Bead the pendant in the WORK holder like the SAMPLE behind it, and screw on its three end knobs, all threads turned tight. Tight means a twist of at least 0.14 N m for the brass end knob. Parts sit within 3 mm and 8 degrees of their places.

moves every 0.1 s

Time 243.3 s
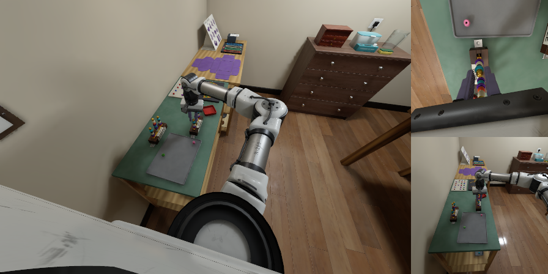C552 R484640393500600500400500499021e548572330

R500500500500442500489
R500500500500463500500
R500500500500485500500
hold
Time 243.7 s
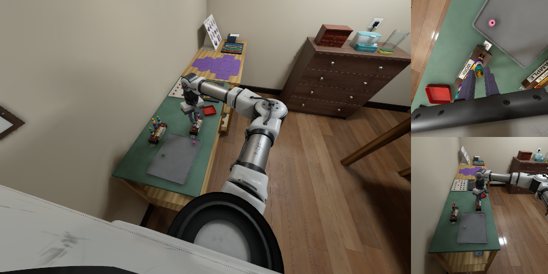C552 R484640393500600500416500446013e548573330

hold
hold
R500500500500500500497
R500500500500500500497
R500500500500500500497
R500500500500500500497
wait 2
R500500500500500500497
R500500500500500500497
R500500500500500500497
R500500500500500500497
R500500500500500500497
R500500500500513500497
R500500500500537500497e499502501
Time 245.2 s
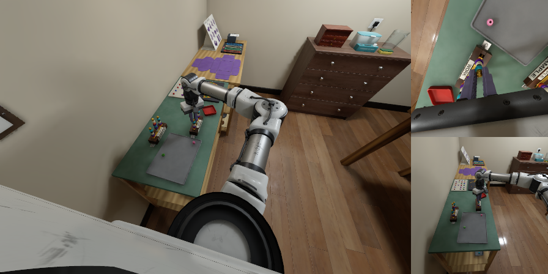C552 R484640393500600500410500457013e548573330

R500500500500555500497
R500500500500561500500
R500500500500561500500
R500500500500561500500
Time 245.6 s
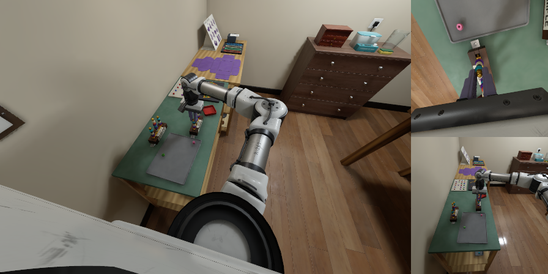C552 R484640393500600500408500540013e548573330

R500500500500562500500
R500500500500562500500
R500500500500562500500
R500500500500562500500e500501500
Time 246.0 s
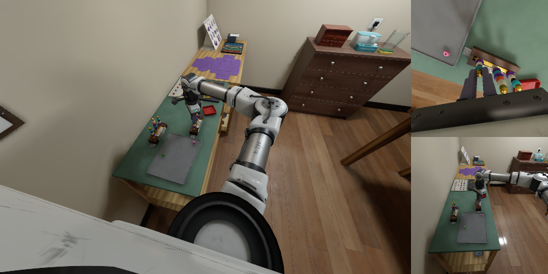C552 R484640393500600500473500596013e548571330

R500500500500562501500
R500500500500561501500
R501500500500561500500
R500500500500562500500
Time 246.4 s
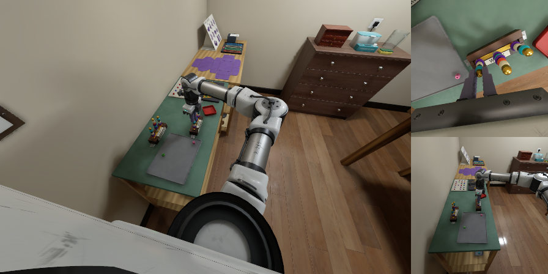C552 R484640393500600500556500583013e548571330

R500500500500562500500
R500500500500562500500
R500500500500562500500
R500500500500562500500
